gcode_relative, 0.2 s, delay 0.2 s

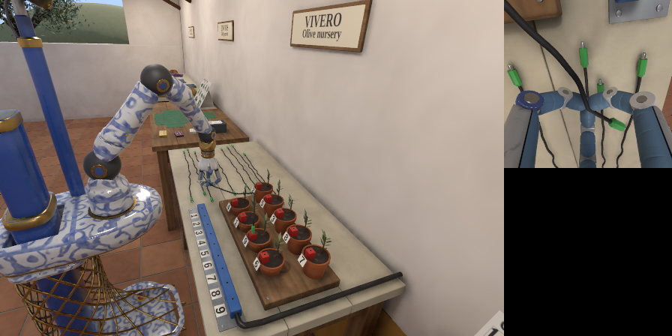R 453 90 59, -1 0 -100, -73 68 1, 1, tips 0 -9 131, 7 4 132, -7 4 132. Base. Camera 143 -928 680, 41 79 -45, 89 -45 3

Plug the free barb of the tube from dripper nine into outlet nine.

G91 G1 X28.1 Y1.0 Z-10.7 A0.1 B-0.1 C-11.8 S0.0
